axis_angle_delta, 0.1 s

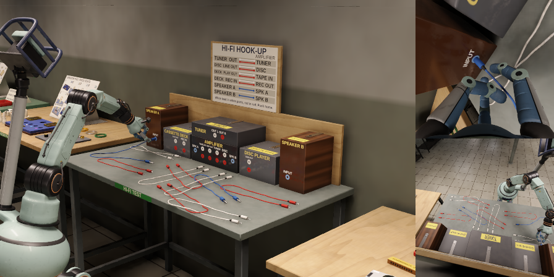R 692 269 68, 71 0 -70, -70 0 -71, 28, tips 0 28 103, 17 10 147, -17 9 146. Base. Camera -935 -1950 745, 66 71 -24, 73 -68 0

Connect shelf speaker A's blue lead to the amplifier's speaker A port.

position: -2.9 -1.0 1.8; rotation: 0.00 0.00 -1.00 6.5; thumb: 0.0 0.0 -0.1; index: 0.0 0.0 0.0; middle: 0.0 0.0 0.0
